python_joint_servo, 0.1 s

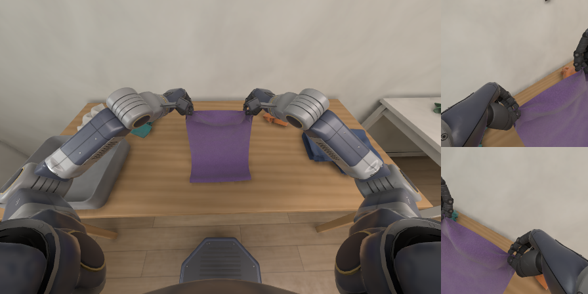R joints 46 68 -66 114 39 -72 53, 543 -104 1082, 33 28 -90, 93 8 36, 0, tips 20 45 122, 25 60 126, 4 57 124, -12 52 122, -27 55 109. L joints 49 72 -69 114 43 -69 55, 542 112 1082, 32 -28 -90, -93 9 -36, 0, tips 17 -45 122, 18 -62 126, 3 -56 124, -12 -51 122, -27 -53 109. Torso joints 572. Base. Head 0 52. Camera 109 0 1426, 62 0 -79, 0 -100 0
right.servo_j([0.795, 1.180, -1.149, 1.997, 0.689, -1.262, 0.932])
right.gripper.move(0.000)
right.move_thumb(0.020, 0.045, 0.122)
right.move_index(0.025, 0.060, 0.126)
right.move_middle(0.004, 0.057, 0.124)
right.move_ring(-0.012, 0.052, 0.122)
right.move_little(-0.027, 0.055, 0.109)
left.servo_j([0.852, 1.250, -1.200, 1.994, 0.753, -1.202, 0.952])
left.gripper.move(0.000)
left.move_thumb(0.017, -0.045, 0.122)
left.move_index(0.018, -0.062, 0.126)
left.move_middle(0.003, -0.056, 0.124)
left.move_ring(-0.012, -0.051, 0.122)
left.move_little(-0.027, -0.053, 0.109)
torso.move(0.572)
base.move(0.000, 0.000, 0.000)
head.move(-0.002, 0.902)

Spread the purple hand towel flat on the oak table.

right.servo_j([0.767, 1.155, -1.192, 1.909, 0.641, -1.203, 0.906])
right.move_thumb(0.020, 0.073, 0.106)
right.move_index(0.020, 0.037, 0.116)
right.move_middle(0.005, 0.049, 0.121)
left.servo_j([0.821, 1.217, -1.254, 1.916, 0.680, -1.146, 0.945])
left.move_thumb(0.020, -0.074, 0.106)
left.move_index(0.020, -0.037, 0.117)
left.move_middle(0.005, -0.047, 0.120)
torso.move(0.573)
head.move(0.000, 0.902)
